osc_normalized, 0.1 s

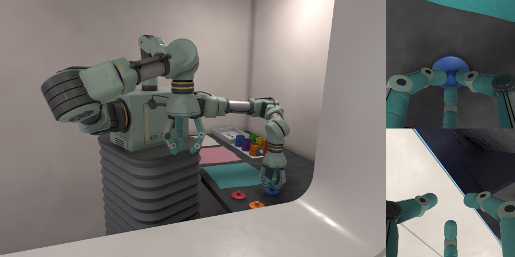R 382 -131 1169, 0 0 -100, 0 100 0, 39, tips 0 -28 146, 24 14 146, -24 14 146. L 399 327 911, 0 0 -100, -35 94 0, 13, tips 0 16 144, 12 -7 143, -12 -7 143. Base. Camera 919 -583 1396, -72 65 -24, 67 74 1

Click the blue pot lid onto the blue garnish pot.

[0.000, 0.000, 0.000, 0.000, 0.000, 0.000, 0.44, 0.000, 0.000, 0.000, 0.000, 0.000, 0.000, 0.000, 0.000, 0.000, 0.002, 0.002, -0.007, 0.000, 0.000, 0.000, 0.58, 0.000, 0.000, 0.000, 0.000, 0.000, 0.000, 0.000, 0.000, 0.000, 0.000, 0.000, 0.000]
